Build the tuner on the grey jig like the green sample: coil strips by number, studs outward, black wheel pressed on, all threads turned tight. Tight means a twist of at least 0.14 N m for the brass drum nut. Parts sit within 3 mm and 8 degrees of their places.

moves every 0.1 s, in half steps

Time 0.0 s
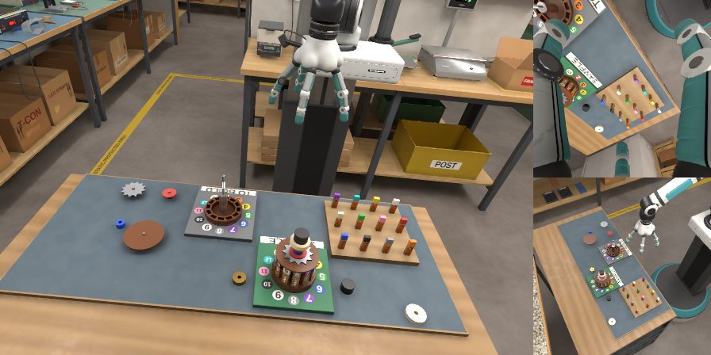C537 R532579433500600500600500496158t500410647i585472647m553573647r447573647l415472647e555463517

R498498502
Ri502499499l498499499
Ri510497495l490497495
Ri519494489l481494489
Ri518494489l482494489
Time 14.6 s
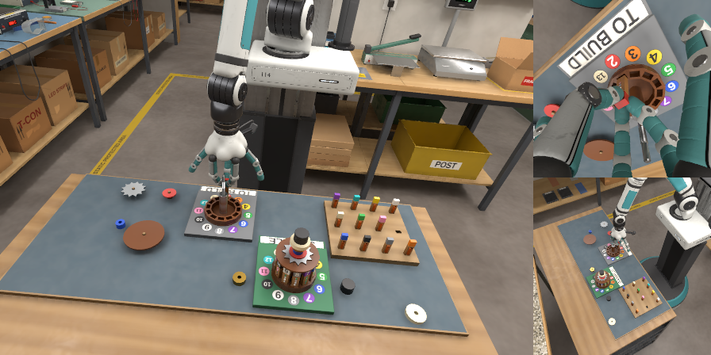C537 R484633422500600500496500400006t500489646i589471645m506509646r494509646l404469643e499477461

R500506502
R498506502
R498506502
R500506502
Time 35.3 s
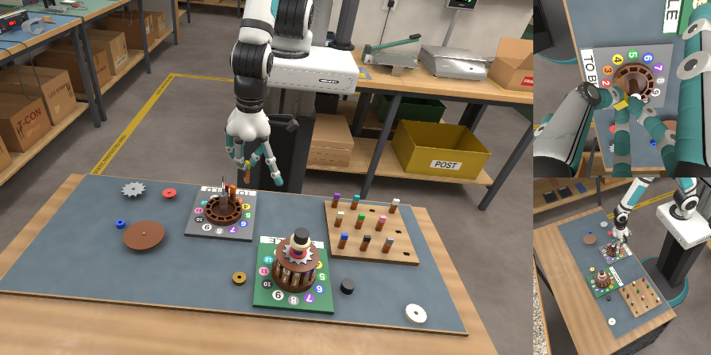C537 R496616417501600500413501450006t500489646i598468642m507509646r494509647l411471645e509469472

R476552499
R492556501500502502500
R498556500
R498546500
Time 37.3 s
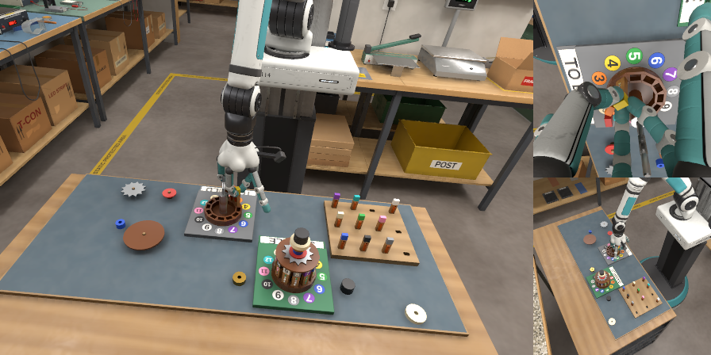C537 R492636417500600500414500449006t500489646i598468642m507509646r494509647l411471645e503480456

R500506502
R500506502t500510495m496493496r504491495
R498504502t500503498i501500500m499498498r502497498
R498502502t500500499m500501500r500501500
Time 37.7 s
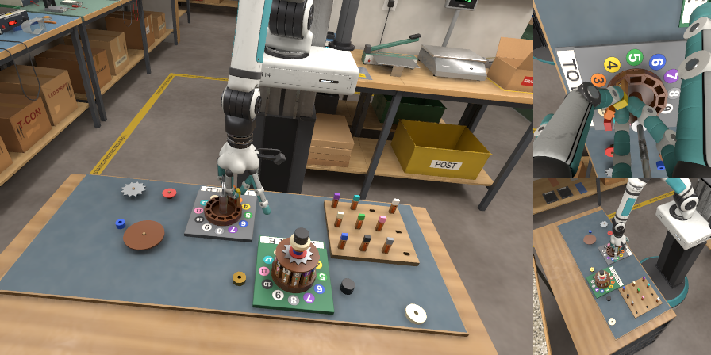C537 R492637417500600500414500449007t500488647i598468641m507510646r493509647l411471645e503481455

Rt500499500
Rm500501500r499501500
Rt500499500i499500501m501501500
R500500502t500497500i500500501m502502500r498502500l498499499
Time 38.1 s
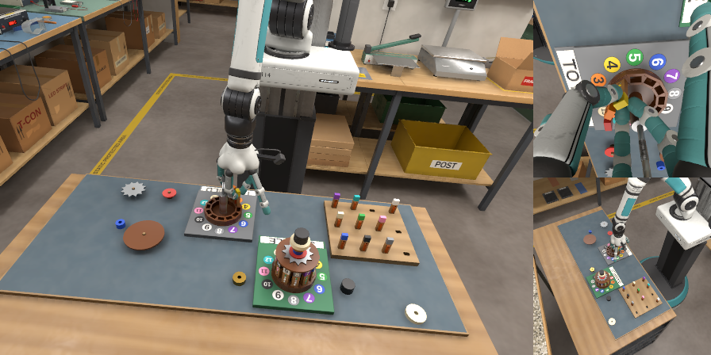C537 R492637417500600500414500449011t500487647i598468641m508511647r492511647l411471645e503481455

Rt500493500i505498496m504505500r496506500l491497495
Rt500494500i508497494m503504500r496505500l487496493
R498496500i512496491l483495489
R498476502t500499500l486496491
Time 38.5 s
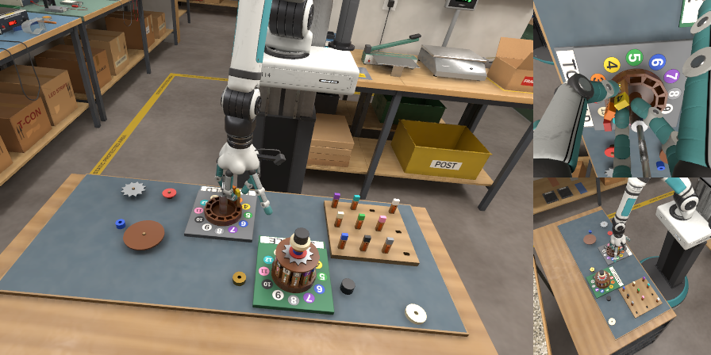C537 R492637416500600500414500449022t500480647i605466636m511515646r489515647l397467637e503481455

R498454502i505498495l489496492
R500432502i504499497l494498495
R500422502500498500500i504499497l497499497
R504426502i503499497
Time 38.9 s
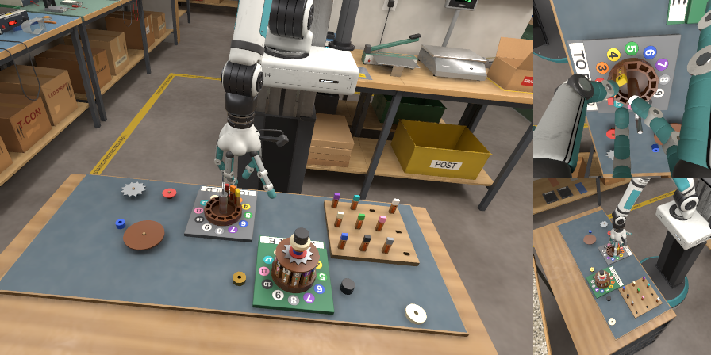C537 R492622417500600500414500448023t500480647i609465633m511515647r488516647l390464632e506473465

R512438501500496500500i504499497l497499497
R532456498500488500500i504499496
R556474496502480500500
R583492491502470500500i502499498l497499497
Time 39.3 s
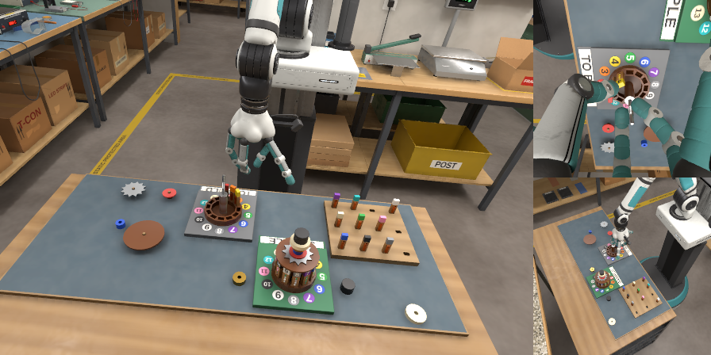C537 R501614415499600500420500440023t500480647i612464629m511515647r488516647l389464631e511468472

R605506488500462500500
R615516487500458498500
R619522489500458498500
R619528487500458498500
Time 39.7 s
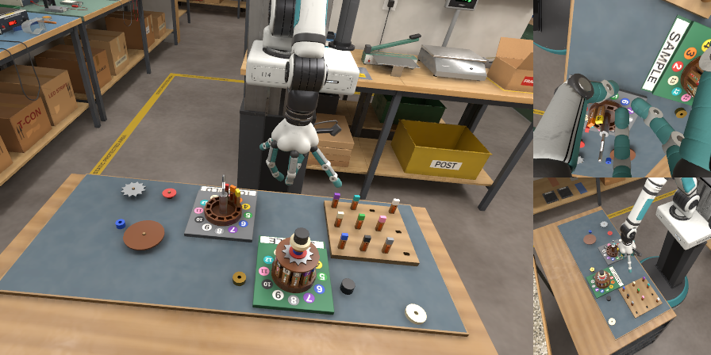C537 R523618413499600500439500420023t500480647i613463629m511515647r488516647l389464631e521470468

R619532487500458498500
R619534487500458498500
R619536487500456498500
R617534489500458498500
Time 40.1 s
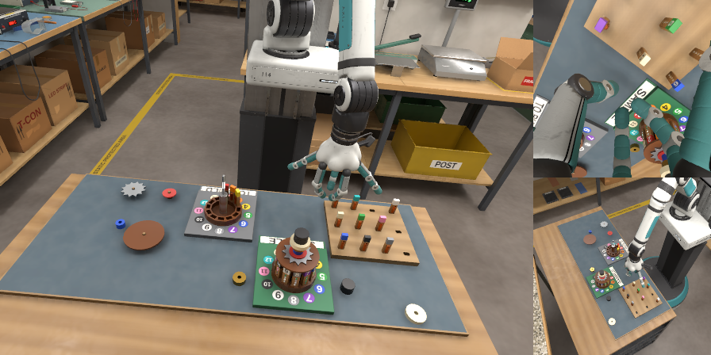C537 R552626409499600501471500404023t500480647i613463629m511515647r488516647l389464631e534476461

R611532488500460496500
R595526489498464496500
R576522492498472498500
R548516497500484498500
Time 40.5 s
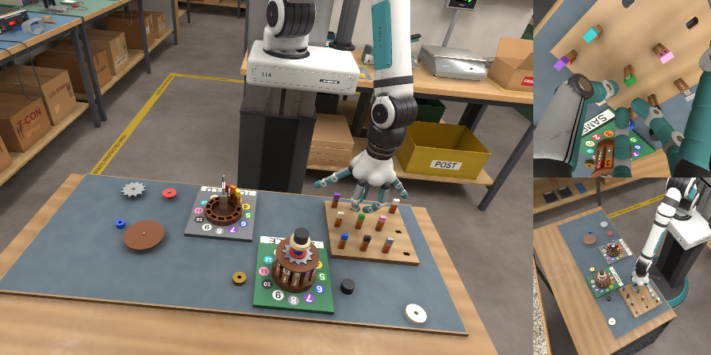C537 R570631407499600500493500400023t500480647i613463629m511515647r488516647l389464631e546483457

R522510500500492498500
R506504499
hold
hold
hold
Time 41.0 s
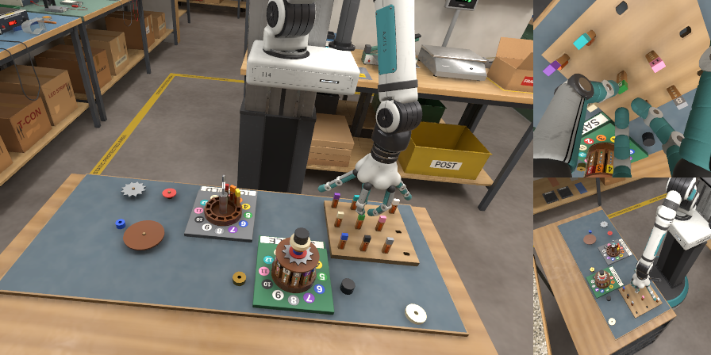C537 R574633406500600500496500400023t500480647i613463629m511515647r488516647l389464631e548484456

R498504500
R498512500500502500500
R498520500
R498522502
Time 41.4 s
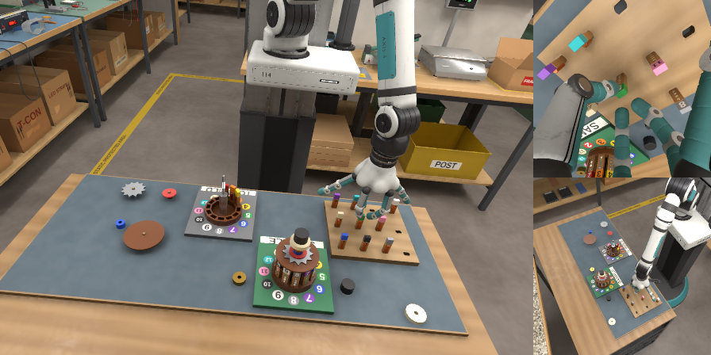C537 R574636406500600500495500400023t500480647i613463629m511515647r488516647l389464631e549486454

R498524502
R498524502t500502500m499499500r502498500l498499498
R498516502t500505500m497496500r503495500
R498508502t500505500r504495500
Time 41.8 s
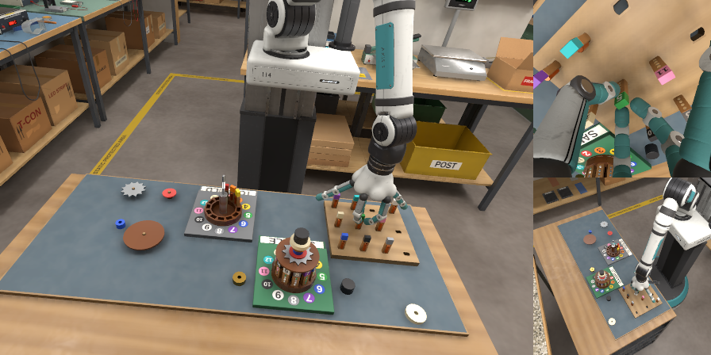C537 R574641406500600500495500400017t500483647i613463629m510514647r490513647l388463630e550490452

Rt500505500m497496500r504495500
Rt500505500m497496500r504495500
Rt500505500m497496500r504495499
Rm497495500r503495500
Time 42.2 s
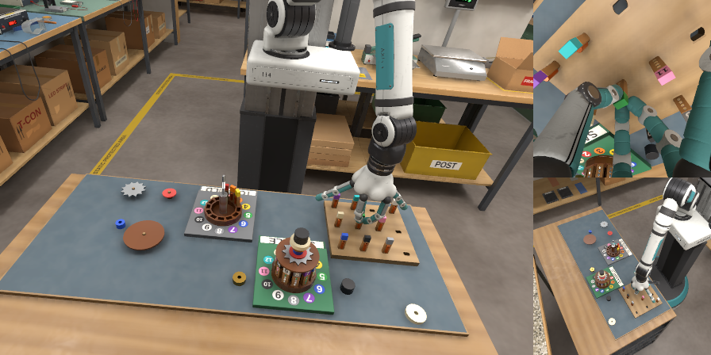C537 R574641406500600500495500400009t500487647i613463629m508511647r493510648l387463629e550490451

Rt500502499m499498499r502497498
Rt500507495i498501502m496495496r505494495l501500501
Rt500512492i494502505m494492493r507490492l504501504
Rt500515491m492490493r508489492l507503506
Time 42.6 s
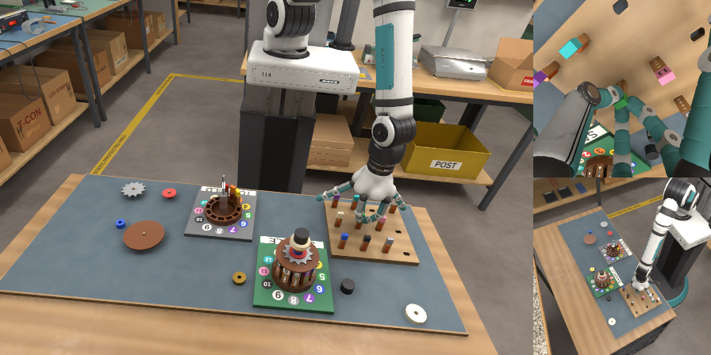C537 R574641406500600500495500400006t500488647i611464631m507509647r494508647l388463630e550490451

R498494500t500514492i494502505l507503506
R498474502i494502505m493491493l506502505
R494452503500502500500i494502505l506502505
R482434504500510500500i494502504l506502504
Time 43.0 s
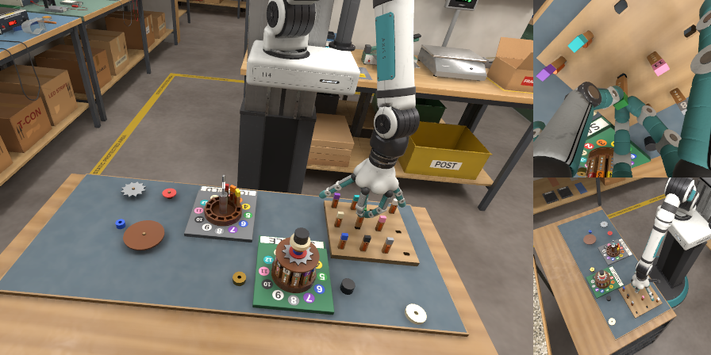C537 R573635406500600500494500400005t500489646i603467637m507509646r494508647l397467638e549487454

R464424504500518500500i494502504
R436422505500534500500i494502504l503501502
R412428508500548500500i493502504l505501503
R394440508500558500500i493502504l506502503
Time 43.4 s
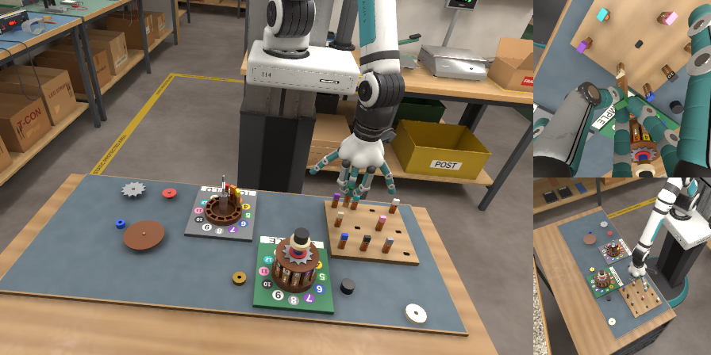C537 R558619407500600499466499406005t500489646i595469642m507509646r494508647l403468641e539475463

R384450509502564500500l504501502
R380460509502566500500i496501502l503501502
R378468510500566502500i497501501l504501502
R378478510500566502500
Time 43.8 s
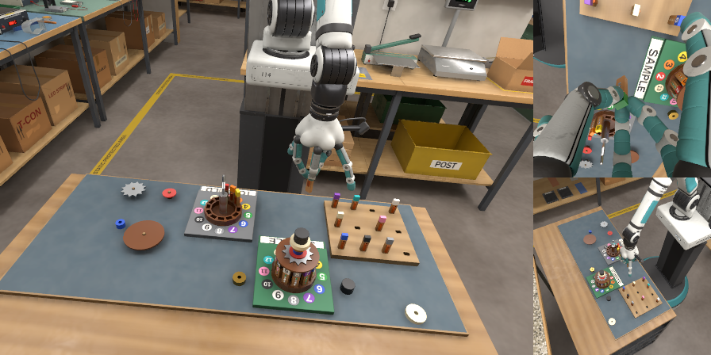C537 R533611409501600500426500433005t500489646i590471645m507509646r494508647l408470644e526469471

R378486510500566502500i498501501l501500500
R378494510500566502500l501501500
R380502509500566502500
R388514508500562502500
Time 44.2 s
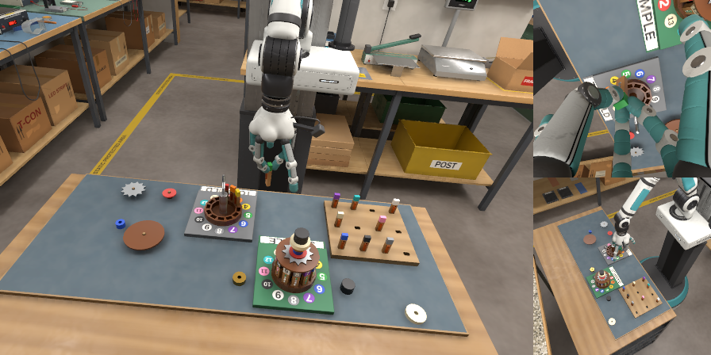C537 R508611411501600500403501476005t500489646i589471645m507509646r494508647l410471645e516467473

R402524507500554502500
R426538506500540502500
R452552505500526502500
R476566503500512502500
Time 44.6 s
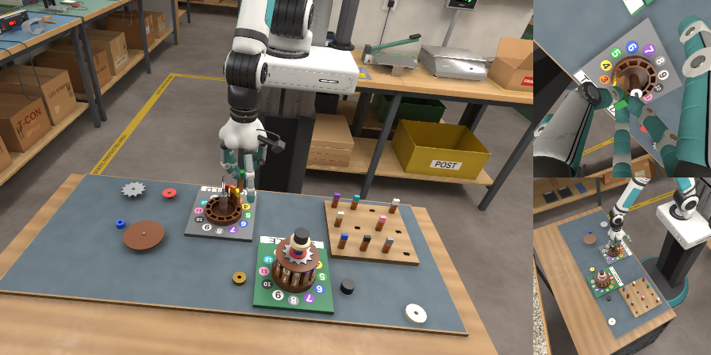C537 R494620412500600500400500503005t500489646i589471645m507509646r494508647l410471645e508471467

R492572501
R498564502
R500548502498500500500
R500524502
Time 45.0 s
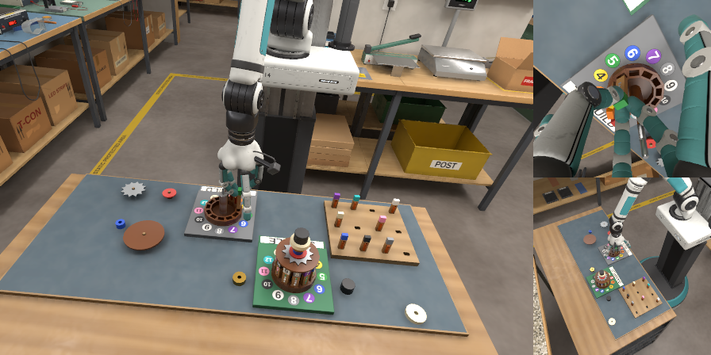C537 R494632411500600500400500503005t500489646i589471645m507509646r494508647l410471645e505479457

hold
hold
hold
R498500502500496500500
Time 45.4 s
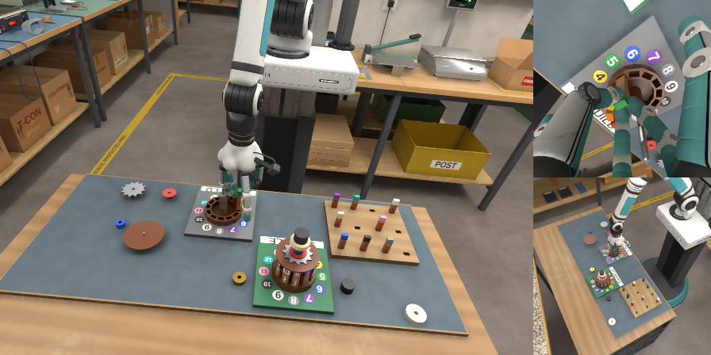C537 R494633411500600500400500503005t500489646i589471645m507509646r494508647l410471645e505479456

R498502502500492500500
R498504502
R498504502
R498506502
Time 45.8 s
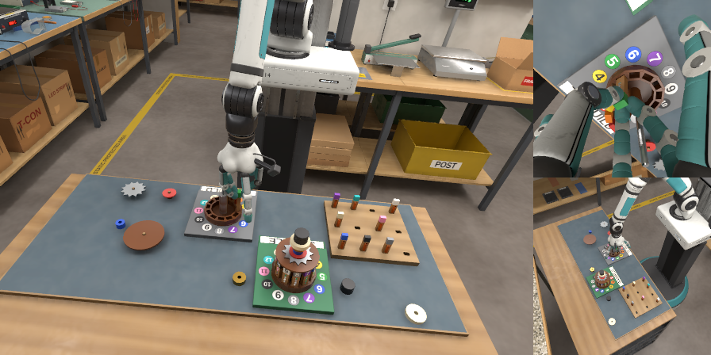C537 R493634412500600500400500500005t500489646i589471645m507509646r494508647l410471645e505480456

R498506502
R500506502
R500506502m493491494r507488492l501500500
R500508502
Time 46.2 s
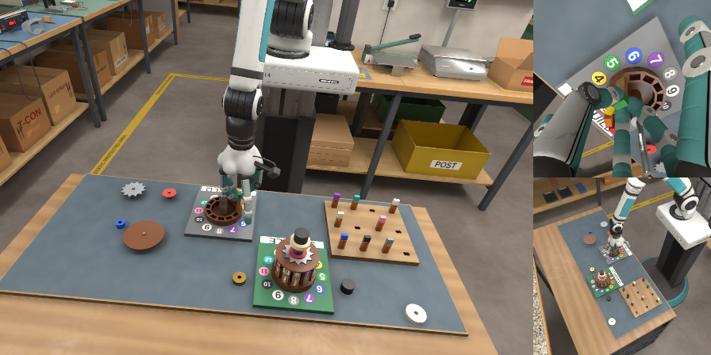C537 R493636412500600500400500500006t500489646i589471645m507509646r494508647l411471645e504481455

R498508502
R498506502
R498506502t500510494m495493495r505491494
R500504502t500503498m498498498r502497498
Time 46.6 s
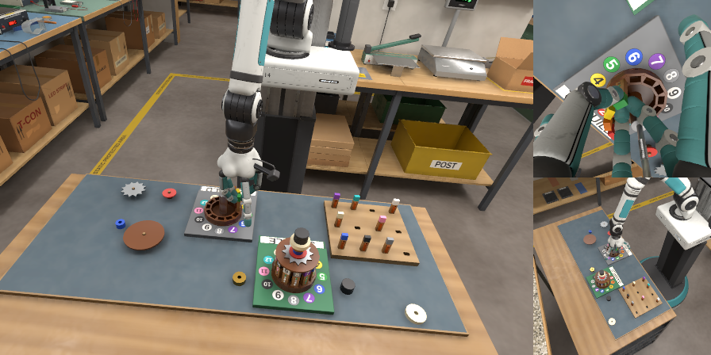C537 R493637412500600500400500500006t500489647i589471645m507509646r494508647l411471645e504482453

R500502502t500499500m500501500r500501500
Rm500501500
Rt500499500m501501500r499501500
hold
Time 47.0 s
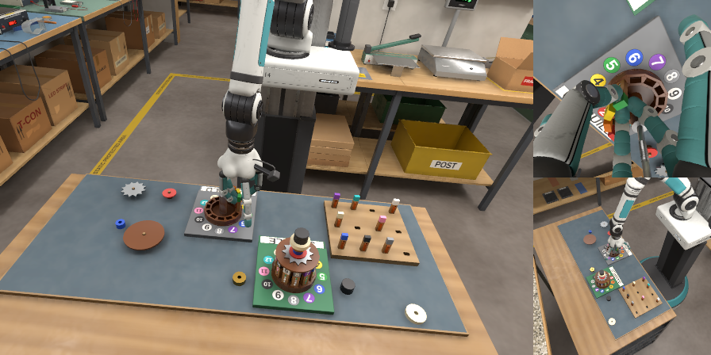C537 R493638412500600500400500500010t500487647i589471645m508511647r493510648l411471645e504482453

Rt500497500i502499499m502502500r498502500l498500499
Rt500493499i509497495m503505500r495507499l491497496
R498490502i513496492l485495491
R498468502t500496500i515495490r497505500l487495492
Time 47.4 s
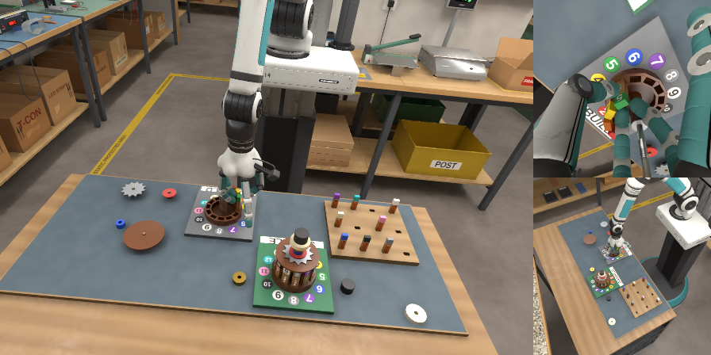C537 R493636412500600500400500500021t500480646i598468640m510515647r489515646l401468640e504482453

R498444502i513496491r499502500l488496491
R500426502i509497493l491497494
R502420502500498500500t500501500i507498495l493498495
R506428499500496500500i505498496l495498496
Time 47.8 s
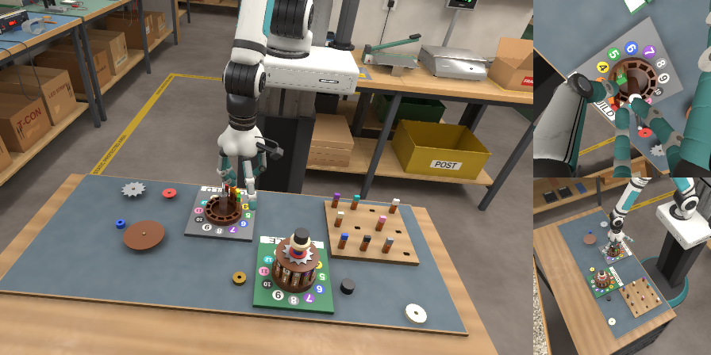C537 R494621412500600499400500499023t500480647i610464631m511516647r489516646l389464631e507473464

R516444496502488500500i504499497
R537464488502476500500l498499497
R560482479500460500500
R581498473500444500500
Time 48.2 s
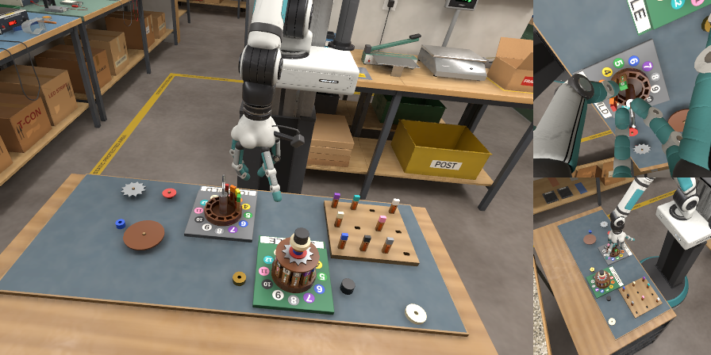C537 R503615408500600500403500476022t500481646i613464629m511516647r489516646l390464632e512470469

R595510467500434500500l498499498
R603518464500432498500l498499498
R605524464500430498500
R605530464500428498500l496499496
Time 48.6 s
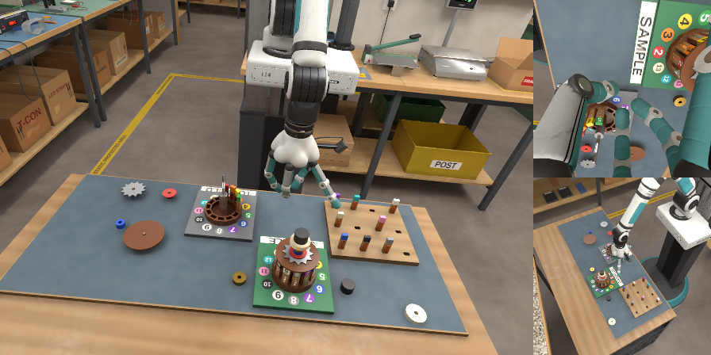C537 R526619400499600500428500431022t500481646i613464629m511516647r489516646l391464633e521474462

R605534464500428498500
R605534464500430498500
R601534467498432498500l497499498
R593532469498436498500
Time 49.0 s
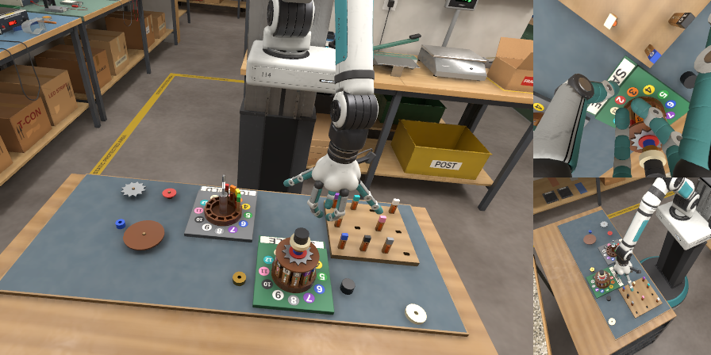C537 R548627392499600500471500404022t500481646i613464629m511516647r489516646l390464631e532482453

R578528475500446498500l497499497
R554524482500462498500
R531518490498478498500
R512512497498490498500
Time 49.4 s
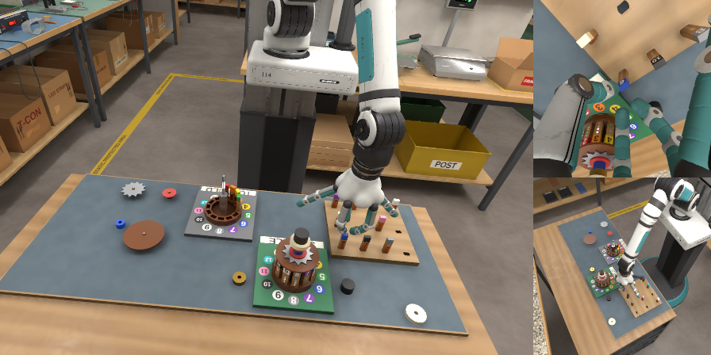C537 R559632388500600500496500400022t500481646i613464629m511516647r489516646l387463629e540488448

R502508500
hold
hold
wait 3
R496496502
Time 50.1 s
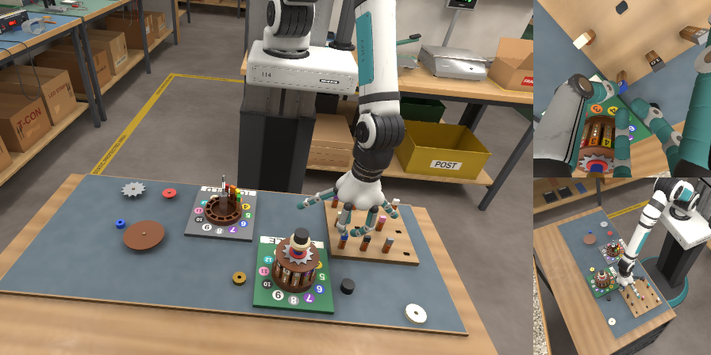C537 R559633388500600500497500400022t500481646i613464629m511516647r489516646l387463629e540489448

hold
hold
hold
R498506500
R498512500500502500500
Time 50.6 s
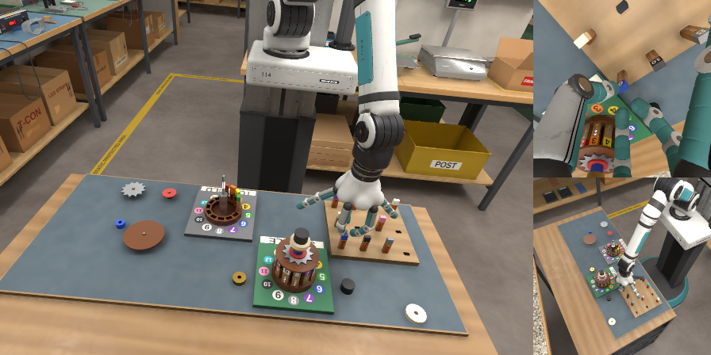C537 R559633388500600500497500400022t500481646i613464629m511516647r489516646l387463629e540490447

R498520500
R498524502
R498526502
R498522502t500501500m499498500r501499500
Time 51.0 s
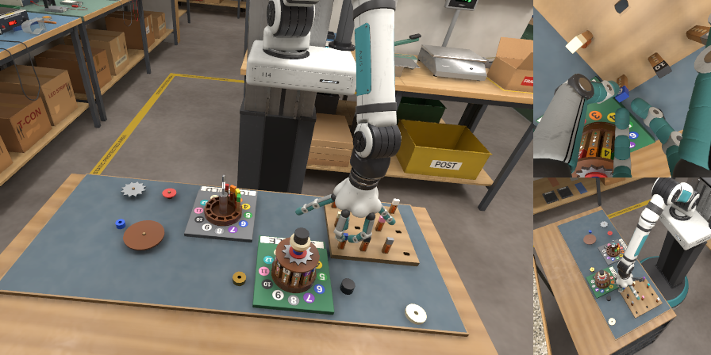C537 R559639388500600500496500400022t500481646i613464629m511516647r489516646l387463629e541493445

R498516502t500505500m497495500r503496500
R498506502
R498500502t500505500m497495500r503496500
Rt500505500m496495500r503496500
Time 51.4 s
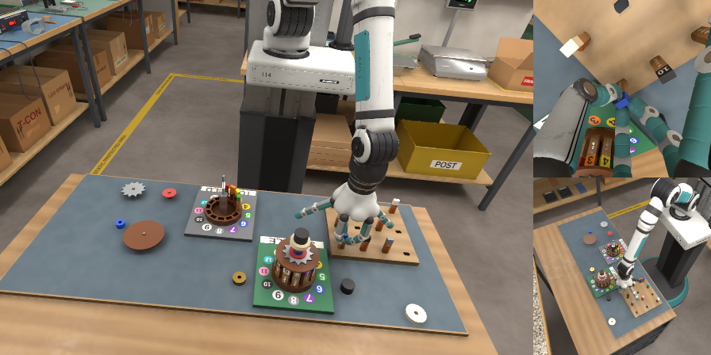C537 R559641388500600500496500400013t500486647i613464629m508511647r491513647l387463629e541494444

Rt500505500m496495500r503496500
Rt500505500r503495500
Rt500501499m498497498r501498499
Rt500506496i499500501m496494495r503495496l502501502
